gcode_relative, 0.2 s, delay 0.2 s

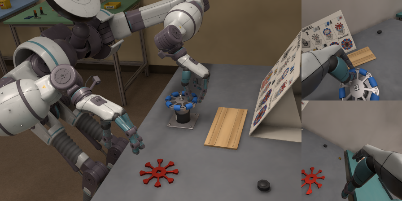R 641 -417 201, 31 -12 -94, 94 -14 32, 119, tips 21 -14 152, 30 130 154, 6 130 155. L 670 24 116, -2 -18 -98, -97 -23 6, 6, tips 21 -39 153, 24 -75 155, 9 -55 78. Camera 1196 -1035 815, -49 71 -50, 85 50 -13

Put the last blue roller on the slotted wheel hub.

T1 G91 G1 X0.0 Y-0.1 Z0.0
T2 G91 G1 X0.0 Y-0.1 Z-0.3 A0.0 B0.0 C0.0 S0.0
